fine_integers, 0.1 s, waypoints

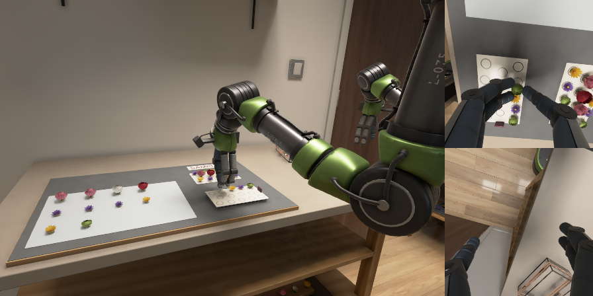R 559 -247 124, -1 0 -100, -42 91 0, 123, tips 0 -71 145, 12 70 146, -12 70 146. L 470 368 58, 0 0 -100, 100 5 0, 10, tips 0 13 146, 12 -15 147, -12 -13 146. Base. Camera -140 607 337, 90 -35 -28, -35 -94 4
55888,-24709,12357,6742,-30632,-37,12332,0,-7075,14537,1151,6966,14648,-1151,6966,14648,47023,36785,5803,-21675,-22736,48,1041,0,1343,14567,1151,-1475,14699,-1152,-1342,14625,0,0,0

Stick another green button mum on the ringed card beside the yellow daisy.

55839,-24710,12355,6602,-30696,-49,12418,0,-7102,14528,1152,7042,14670,-1151,7042,14670,47091,36792,3955,-21804,-22680,-16,0,0,1053,14470,1151,-1125,14564,-1151,-1166,14662,14,54,-7
